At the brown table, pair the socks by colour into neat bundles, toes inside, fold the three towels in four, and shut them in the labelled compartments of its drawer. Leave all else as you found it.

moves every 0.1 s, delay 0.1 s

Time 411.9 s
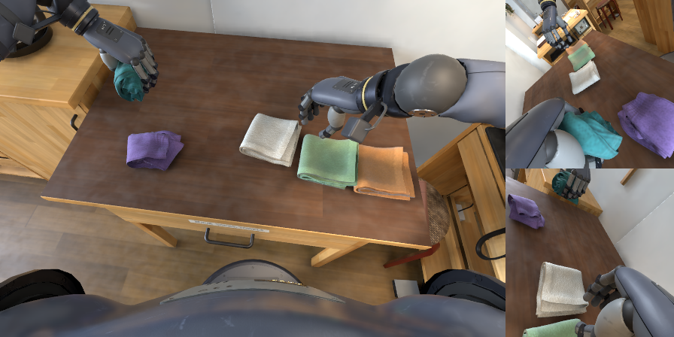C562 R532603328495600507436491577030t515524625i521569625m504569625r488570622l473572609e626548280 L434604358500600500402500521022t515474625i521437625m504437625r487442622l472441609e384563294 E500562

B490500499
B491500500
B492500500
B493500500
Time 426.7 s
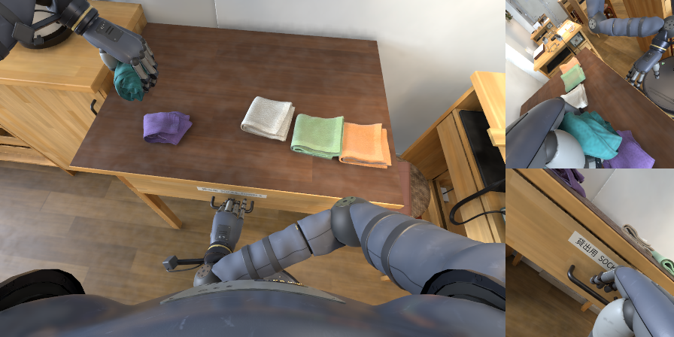C562 R480678298505594533513466593096t515488623i521605624m504606625r487607622l466616594e548618282 L434604358500600500402500521022t515474625i521437625m504437625r487442622l472441609e384563294 E500562

R500505500500499500500e501502496
R500505500e501502496
R500505500e501503495
R500506500e501504495
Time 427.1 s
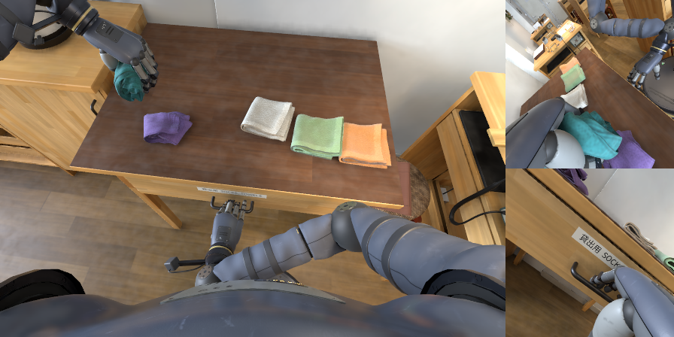C562 R480681298504594533512466593096t515488623i521606624m504606625r487607622l466616594e549619280 L434604358500600500402500521022t515474625i521437625m504437625r487442622l472441609e384563294 E500562

R500506500i501506498e501503495
R501506500i501506497e501503494
R501506499i502506497e501503494
R500506499i501506497e501504494
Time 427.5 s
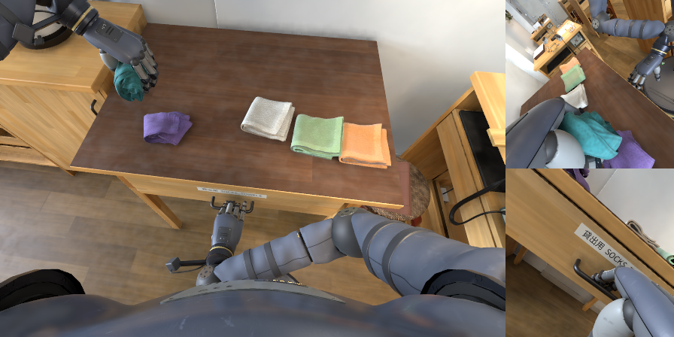C562 R480683298504594534512466593096t515488623i522611622m504606625r487607622l466616594e549621277 L434604358500600500402500521022t515474625i521437625m504437625r487442622l472441609e384563294 E500562

R500506499i501506497e501504493
Re501503495
Ri500499500
hold
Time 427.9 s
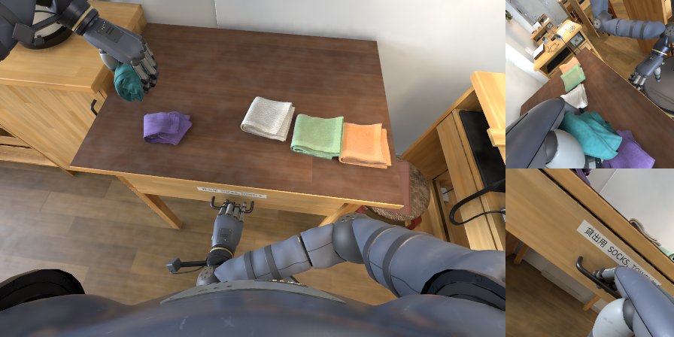C562 R480684298504594534512466593096t515488623i522617619m504606625r487607621l466616593e550622275 L434604358500600500402500521022t515474625i521437625m504437625r487442622l472441609e384563294 E500562

hold
R500501498
R500501496
R500501493499500500500e502504492
R499501492i500499501e502506489
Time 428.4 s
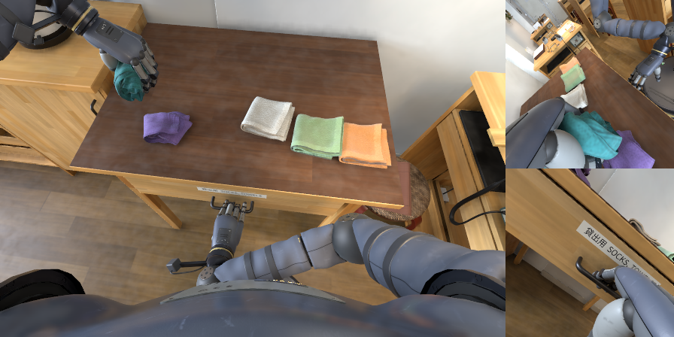C562 R480684297504594534512466593096t515488623i522616620m504606625r487607621l466617593e550622275 L434604358500600500402500521022t515474625i521437625m504437625r487442622l472441609e384563294 E500562

R499501491499500500500e501505490
R499500489r500497501e501504491
R499500489499500500500m500499500r500491503e501504490
R498500488m500497501r500486504e500505489
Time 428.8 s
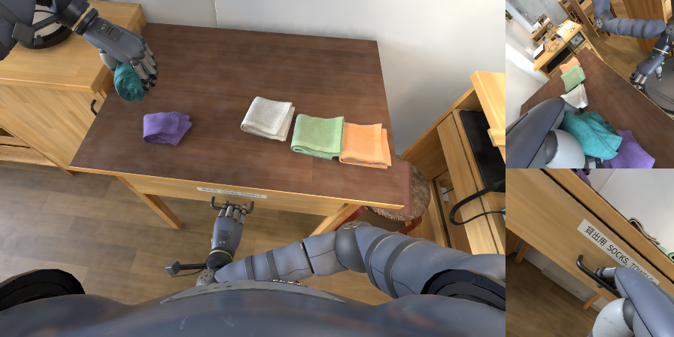C562 R480684295504594533512467594096t515488623i523619618m504608625r488612620l466617593e551624271 L434604358500600500402500521022t515474625i521437625m504437625r487442622l472441609e384563294 E500562

R498500488m500495501e500505489
R498500488m500493501r500486504e499504489
R498501488m500493501r500486504
R498501488499501501500r500486504
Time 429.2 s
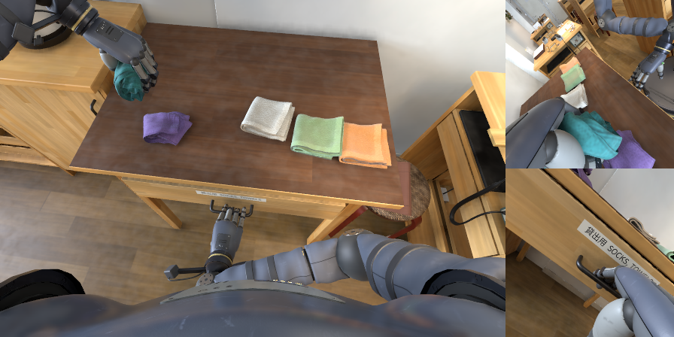C562 R479684293505595532512468594096t515488623i522618619m504605625r487610621l466617593e551626267 L434604358500600500402500521022t515474625i521437625m504437625r487442622l472441609e384563294 E500562

R498501488m500496501r500486503
R498501487m500498501r500486503
R498501487499500500500i500498501m500500501r500486503e499504488
R498501487m500501500r500486503e500505486
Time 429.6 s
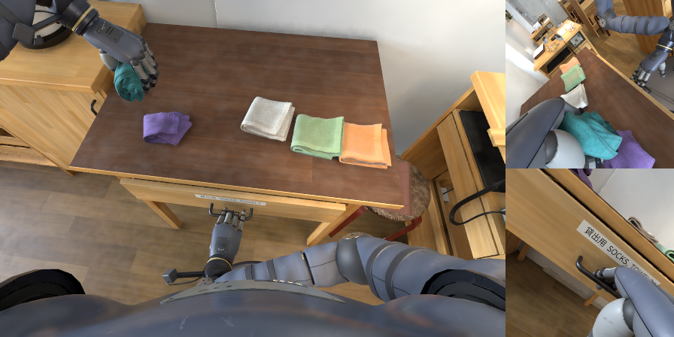C562 R479684290504595531512468594096t515488623i522617619m504605626r487608621l466617593e551626266 L434605358500600500402500521022t515474625i521437625m504437625r487442622l472441609e384563294 E500562

R499501488m500502499e500505488
R499501490r501486503e499503491
Rm500502499
Rm500500499
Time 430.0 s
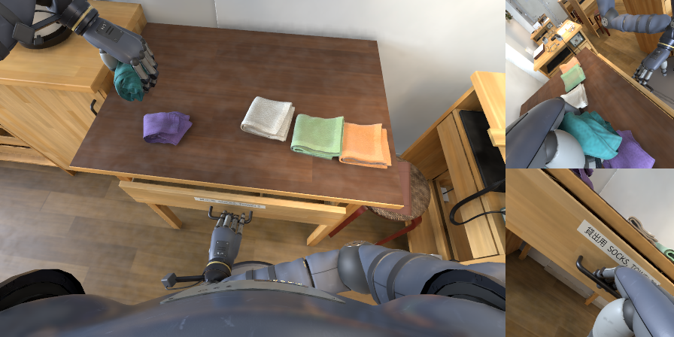C562 R479684289504595531512469594096t515488623i522617619m504607625r487608621l466617593e552628262 L434604358500600500402500521022t515474625i521437625m504437625r487442622l472441609e384563294 E500562

Rm500499500r501486503
hold
R499501492499501500500
R498501488
R497500484498501501500e498504488
R497500481e500506481
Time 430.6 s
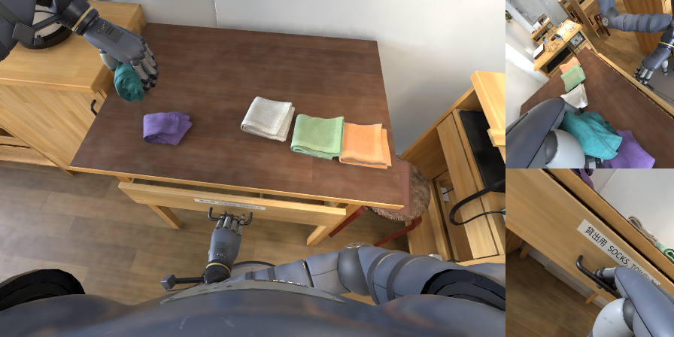C562 R479684287504595530512470595096t515488623i522617619m504607625r488608621l466617593e551628261 L434605358500600500402500521022t515474625i521437625m504437625r487442622l472441609e384563294 E500562

R497500480498500500500r500486503e499505481
R497500479498500500500e499504481
R497500479498501501500e499504478
R497500479498501501500e499504480
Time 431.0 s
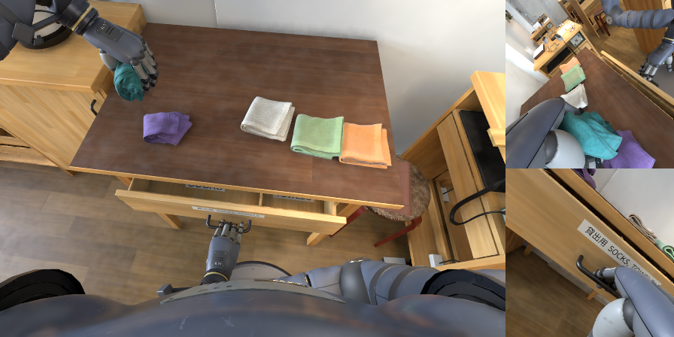C562 R478683281504596527512472595096t515488623i522617619m504607625r487608621l466617593e552630255 L434604358500600500402500521022t515474625i521437625m504437625r487442622l472441609e384563294 E500562

R497500479498501500500
R497500480498501500500r501486503
R497500480498500501500
R498500479498500501500e499502479
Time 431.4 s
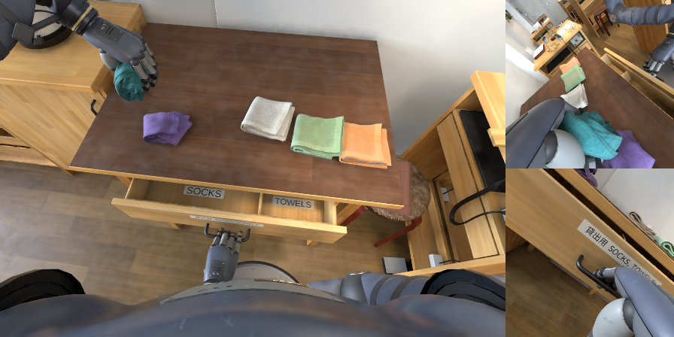C562 R477683275503597525513475596096t515488623i522617619m504607625r487609621l466617593e551631249 L434604358500600500402500521022t515474625i521437625m504437625r487442622l472441609e384563294 E500562

R498500479498501500500m500499501r501487503e499502477
R497500479498501500500
R497500480498501500500e497501484
R497500480498500500500e498501478
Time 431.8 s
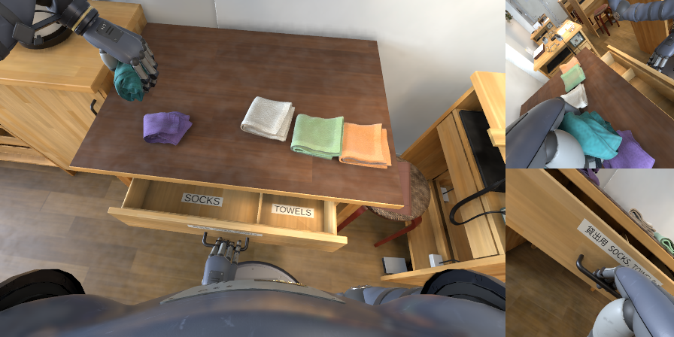C562 R476682268503598522513478597096t515488623i522617619m504607626r488609621l466617593e551631242 L434604358500600500402500521022t515474625i521437625m504437625r487442622l472441609e384563294 E500562

R497500479497500501500m501498500r500488503e498500479
R497500479
R497500480498501500500
R497500480498501500500m500498499r500488504
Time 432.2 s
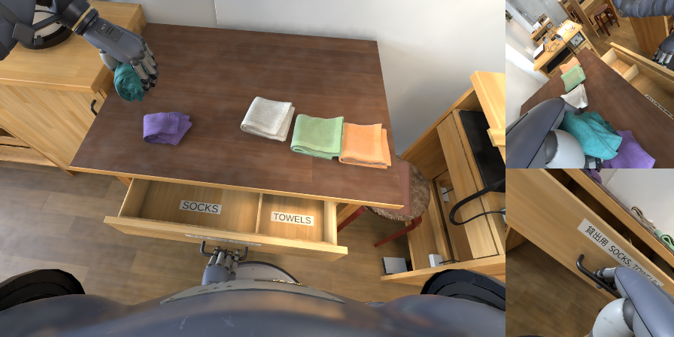C562 R475682262502598519512481597096t515488623i522617619m504606625r487609621l466617593e551631236 L434604358500600500402500521022t515474625i521437625m504437625r487442622l472441609e384563294 E500562

R497500480498500500500r501489504
R497500479498500500500m500499500e498499479
R497500479498501501500i500498501m499499501r501486504e498498477
R497500479498501501500m499499502
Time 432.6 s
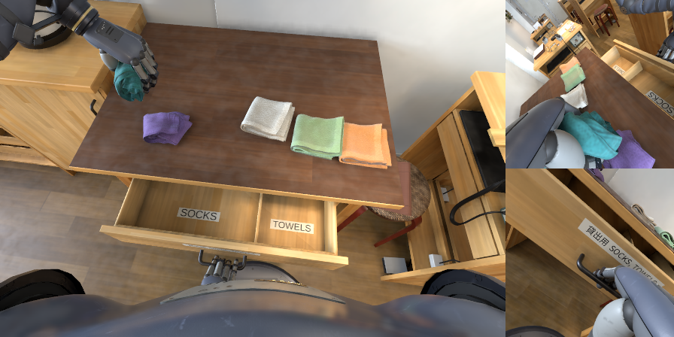C562 R474682255502599517513483598096t515488623i522618619m504607624r487611621l466617593e550631230 L434605358500600500402500521022t515474625i521437625m504437625r487442622l472441609e384563294 E500562

R498500481498500500500
R498501483498500500500m500497502
R498501485m500496501
R498501486m500495500
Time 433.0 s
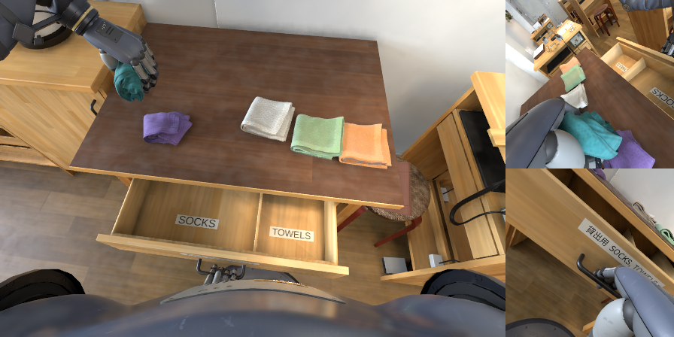C562 R473682250502599515513485598096t515488623i522617619m504607626r487610621l466617593e550631226 L434605358500600500402500521022t515474625i521437625m504437625r487442622l472441609e384563294 E500562

hold
R499501493m501497499
Rm501498498
hold
Rm501500500
R500494497m500501501
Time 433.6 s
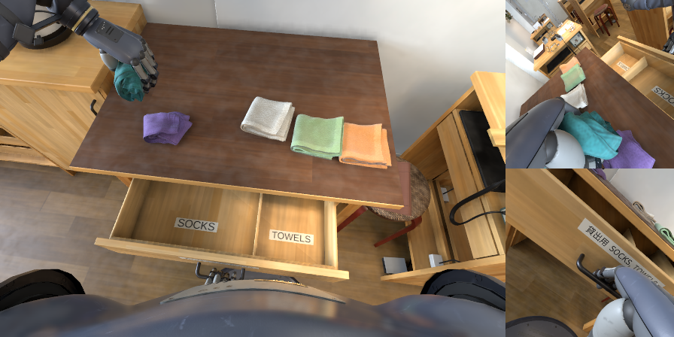C562 R473682248502599515513485598096t515488623i522617619m504605624r487610621l466617593e549630224 L434605358500600500402500521022t515474625i521437625m504437625r487442622l472441609e384563294 E500562

R500485501m500499502e503499489
R500478502m499497503e502497482
R500474499500501500500m499499502r500493501e501496481
R500481499m499500500r499499499e499497486
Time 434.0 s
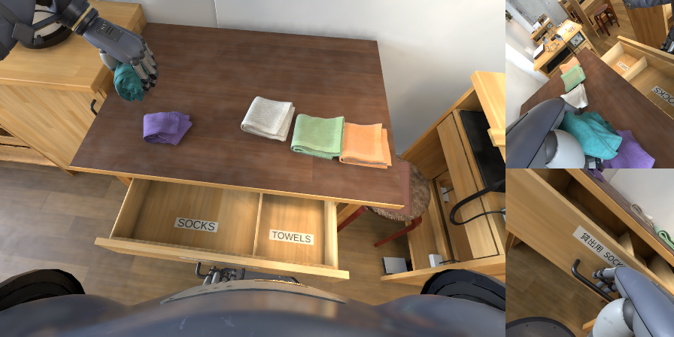C562 R473676249502599513512486598096t515488623i522616620m504606626r488602624l466617593e551630221 L434604358500600500402500521022t515474625i521437625m504437625r487442622l472441609e384563294 E500562

Rm500501499r499507498
R500499501r500507498
Rr500505499
Rm500501499r500503499
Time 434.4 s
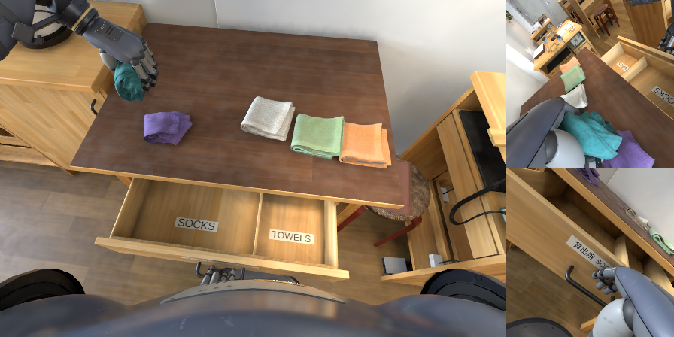C562 R474671249502599513513486598096t515488623i522616620m504606626r487604622l466617593e551629218 L434604358500600500402500521022t515474625i521437625m504437625r487442622l472441609e385563294 E500562

R500497500t500512501i499478505m500493499r500493500l506482512
R501490501t500517502i499474506m500488500r500489500l506479514e501498493
R501482503501499500500t500515501i499479503m500488500r500489500l505484510
R502475504502499500500t500511500i500486500m500488500r500489500l501491504
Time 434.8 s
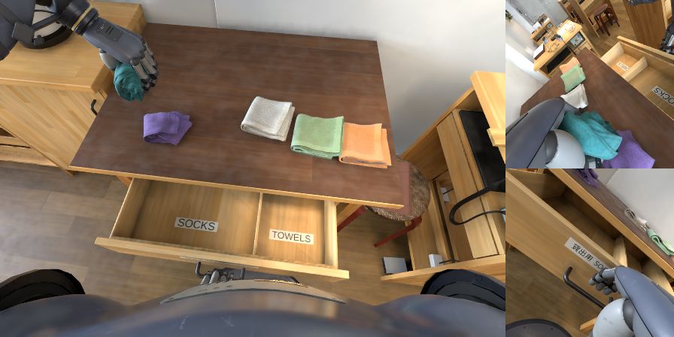C562 R474669249502599514513486598084t515498624i521596625m504599625r487599622l471601604e551629216 L434604358500600500402500521022t515474625i521437625m504437625r487442622l472441609e384563294 E500562

R502470506503499500500t500508500i500488500m500488500r500489500l501490503
R502470508504498500500t500507500i500495500m500488500r500489500l500491502e500499497
R501472510507497499500t500498500i500499500m500499500r500492500l500491501
R500475510511497499500t501510499i500492499m500498499r500495500
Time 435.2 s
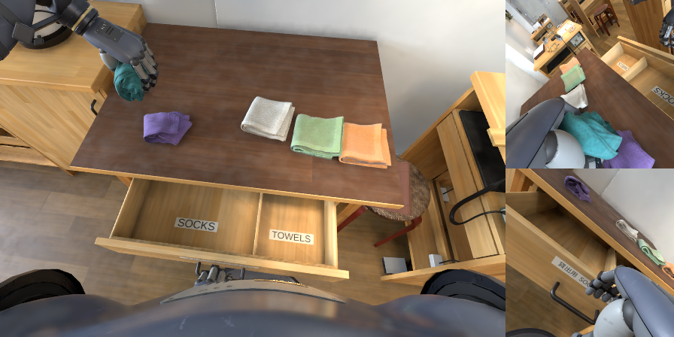C562 R474657252501598518511482598056t515511625i521581625m504583625r487585622l473587609e551629215 L434604358500600500402500521022t515474625i521437625m504437625r487442622l472441609e384563294 E500562

R499479511513497499500t500502500i500498500m500497500l500497500e500501502
R499483512513498499500t500502500e501500499
R499486512512497499500e503499498
R499487513512496499500e505499497
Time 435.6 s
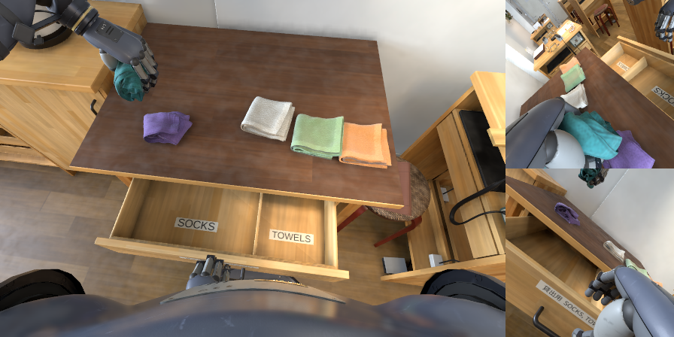C562 R474647258502594535506465593050t515514625i521578625m504580625r487580622l472582609e551629216 L434604358500600500402500521022t515474625i521437625m504437625r487442622l472441609e384563294 E500562

R501488517512496500500e507501501
R501488522511496501500
R502489527509495501500
R504490529507494501500
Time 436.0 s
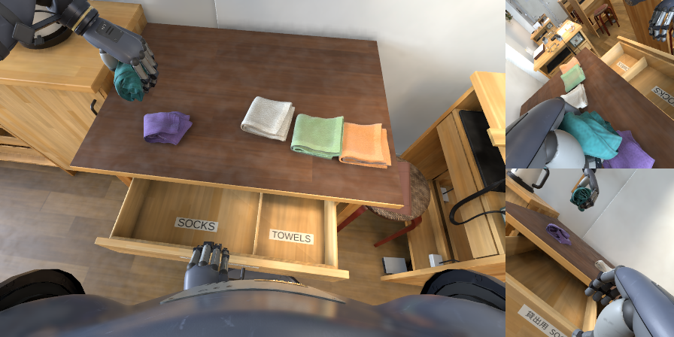C562 R474641266500586551501449586050t515514625i521579625m504579625r487580622l472582609e554629218 L434604358500600500402500521022t515474625i521437625m504437625r487442622l472441609e384563294 E500562

R507492530505494501500
R508494530504495501500
R508495530503495501500
R509496530503494500500e518500526
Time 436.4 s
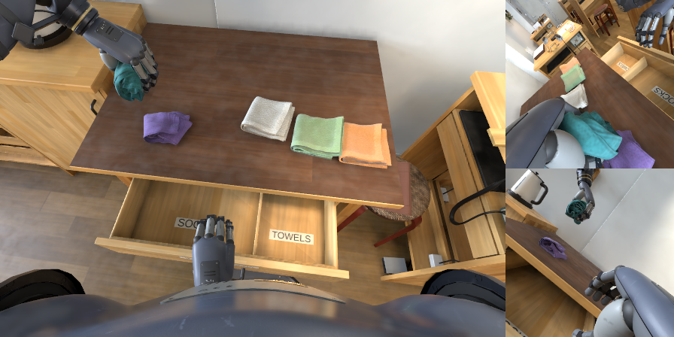C562 R476637280494581558494442581050t515514625i521579625m504579625r487580622l472582609e560631227 L434604358500600500402500521022t515474625i521437625m504437625r487442622l472441609e384563294 E500562

R509496531502494500500e518499527
R509497531501494499500e517498524
R509497531500494499500e517497523
R510497531498493499500e518496524
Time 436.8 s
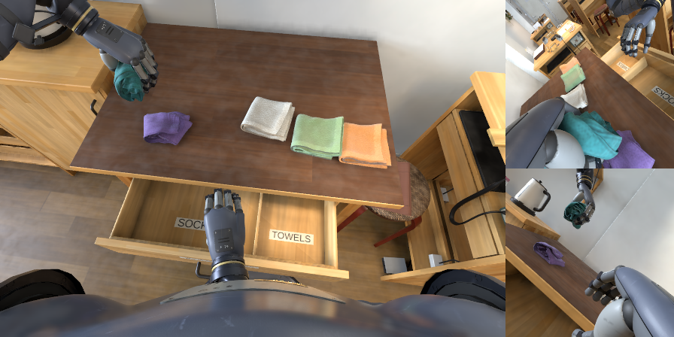C562 R480636294489580559486440578050t515514625i521579625m504579625r487580622l472582609e568631238 L434604358500600500402500521022t515474625i521437625m504437625r487442622l472441609e384563294 E500562

R511498531496493499500e519495525
R512499531495493499500e519493526
R512498531494492499500e520490527
R511498531494491498500e520488529
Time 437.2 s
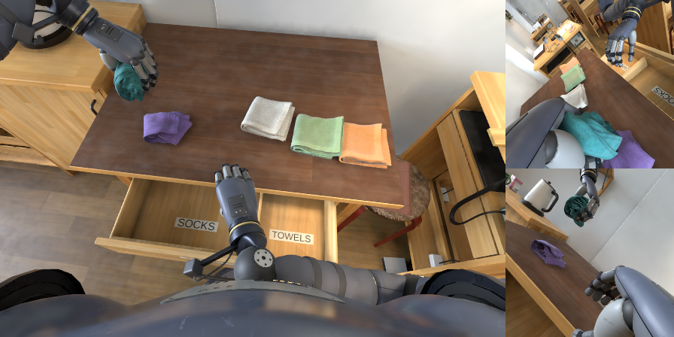C562 R485635308484583554477444580050t515514625i521579625m504579625r487580622l472582609e576628249 L434604358500600500402500521022t515474625i521437625m504437625r487442622l472441609e384563294 E500562

R511498530493491498500e520485531
R511498530493490498500e520482533
R510497529493490497500e520480533
R509497527493490496500
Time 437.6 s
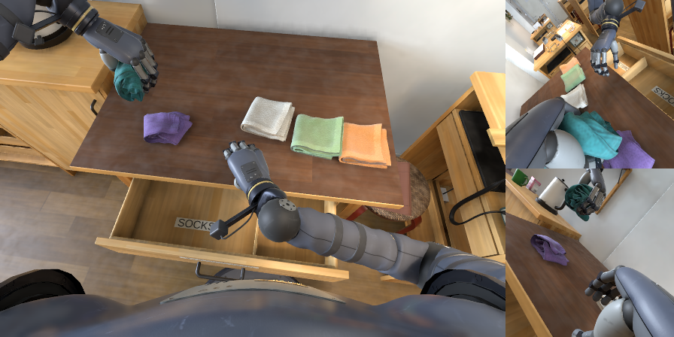C562 R490634323480589541461455580050t515514625i521579625m504579625r487580622l472582609e587619266 L434604358500600500402500521022t515474625i521437625m504437625r487442622l472441609e384563294 E500562

R508496525493490496500
R507496524493490496500
R507496522494490496500
R506496521494490495500
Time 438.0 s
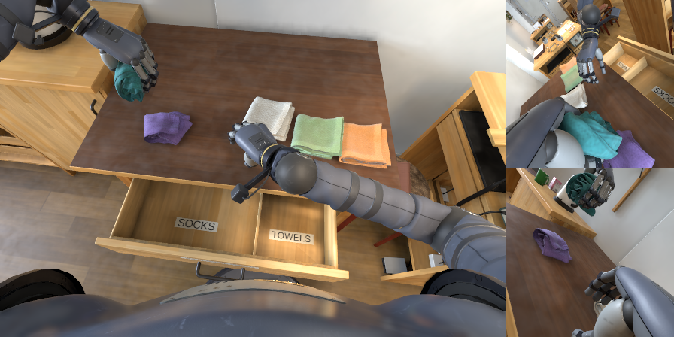C562 R493633332481594530448465578050t515514625i521579625m504579625r487580622l472582609e592612276 L434604358500600500402500521022t515474625i521437625m504437625r487442622l472441609e384563294 E500562

R506496519493490495500
R505496517493490495500
R504497516494490494500
R504497515494490494500
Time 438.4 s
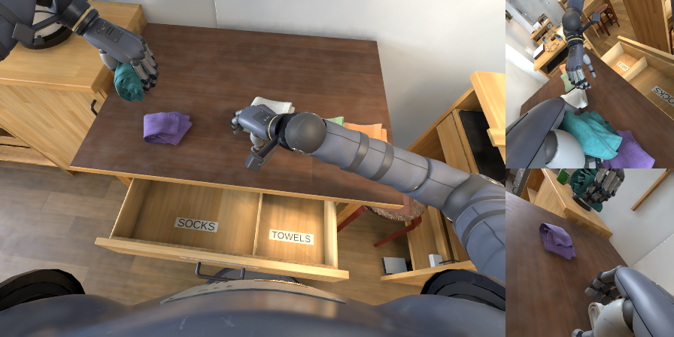C562 R496631341484597518434477572050t515514625i521579625m504579625r487580622l472582609e595601288 L434605358500600500402499521022t515474625i521437625m504437625r487442622l472441609e384563294 E500562

R503496514494490494500
R503496513494491494500
R502496511494491494500e495480518
R501496508495492495500
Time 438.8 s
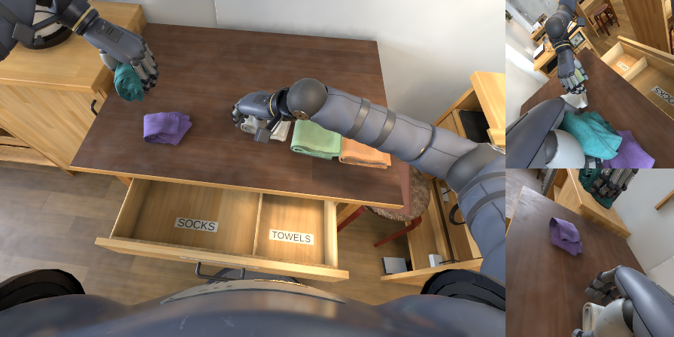C562 R498630347492599507423490562050t515514625i521579625m504579625r487580622l472582609e594592296 L434604358499600500402499521022t515474625i521437625m504437625r487442622l472441609e384563294 E500562

R501496506496493496500
R501497504497495497500
R500499502498497498500
hold
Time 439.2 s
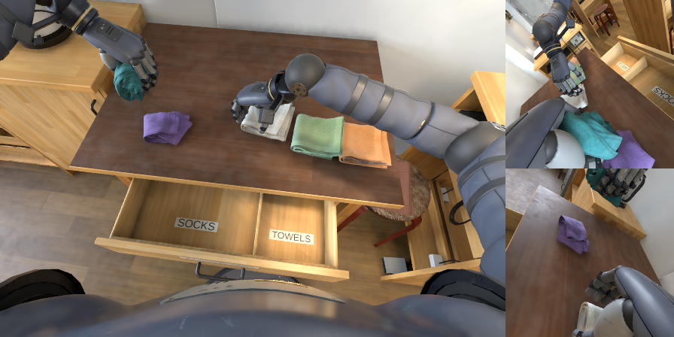C562 R498628349498600500416499554050t515514625i521579625m504579625r487580622l472582609e591586302 L434604358500600500402500521022t515474625i521437625m504437625r487442622l472441609e384563294 E500562

hold
hold
L505503494
L510506487500499500500
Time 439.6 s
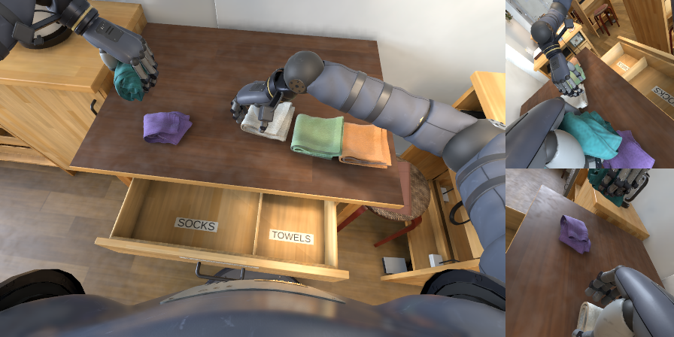C562 R498628350499600499415500553050t515514625i521579625m504579625r487580622l472582609e591586302 L434604358500600500402500521022t515474625i521437625m504437625r487442622l472441609e384563294 E500562

L515509480500498500500
L518511475
L520512472500498499500
L521513472
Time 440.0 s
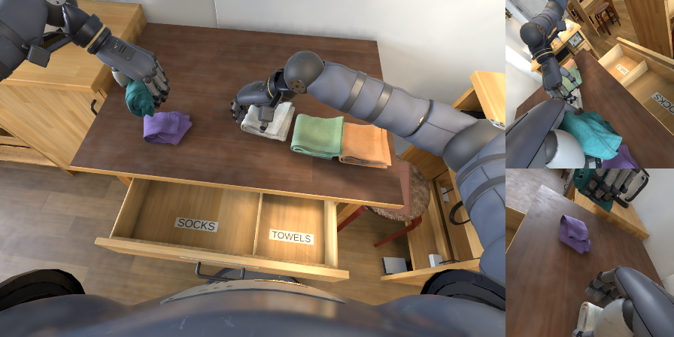C562 R498628350499600499415500553050t515514625i521579625m504579625r487580622l472582609e591586302 L441609349499600500402499519022t515474625i521437625m504437625r487442622l472441609e381565290 E500562

L520513472500499500500
L519513473500499500500
L519514472500498499500e493502489
L519514472
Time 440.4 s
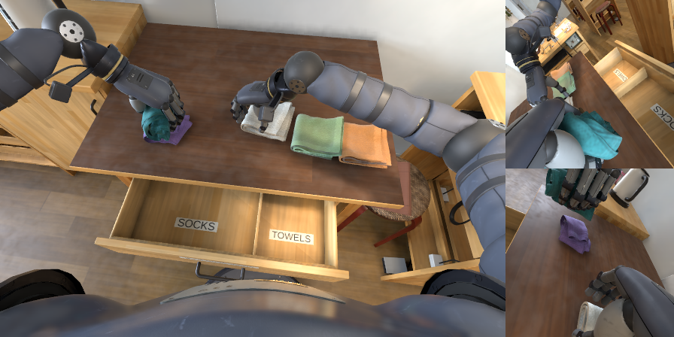C562 R498628350499600499415500553050t515514625i521579625m504579625r487580622l472582609e591586302 L450615336500600500401500517022t515474625i521437625m504437625r487442622l472441609e377568284 E500562

L518513471500499500500
L518513471
L517512470499499500500
L517511470
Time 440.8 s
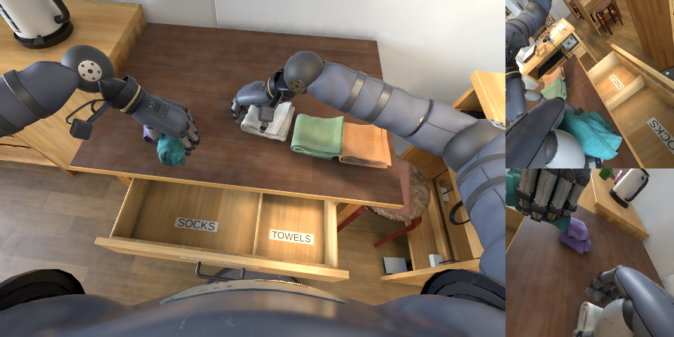C562 R498628350499600499415500553050t515514625i521579625m504579625r487580622l472582609e591586302 L458621323500600500401500515022t515474625i521437625m504437625r487442622l472441609e375570280 E500562

L517511470
L517512470500499499500
L516513470
L516514471
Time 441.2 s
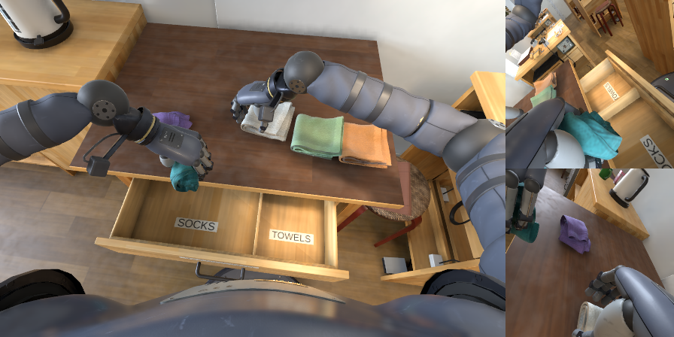C562 R498628350499600499415500553050t515514625i521579625m504579625r487580622l472582609e591586302 L466626310500600500401500513022t515474625i521437625m504437625r487442622l472441609e374572277 E500562

L515517473e503506500
L514522476e504510500
L512528483e506515500
L509533490
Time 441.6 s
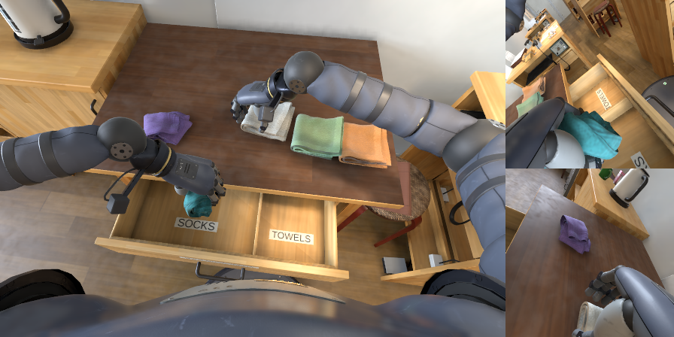C562 R498628350499600499415500553050t515514625i521579625m504579625r487580622l472582609e591586302 L472635298500600500401500514022t515474625i521437625m504437625r487442622l472441609e375576276 E500562

L506535495
L504536496
L502536497
L501535499
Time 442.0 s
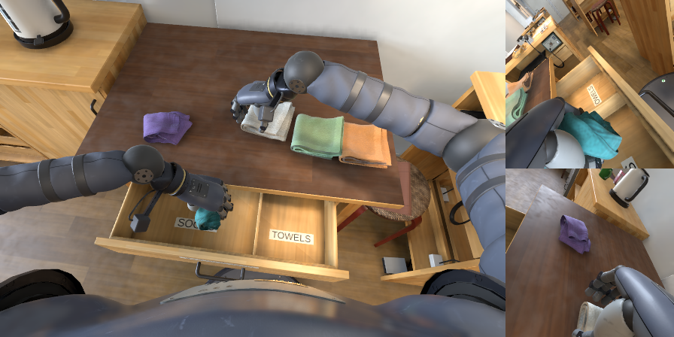C562 R498628350499600499415500553050t515514625i521579625m504579625r487580622l472582609e591586302 L475651296500600499401500514022t515474625i521437625m504437625r487442622l472441609e379584276 E500562

L500536500
L500535501
L500532500
L500528499
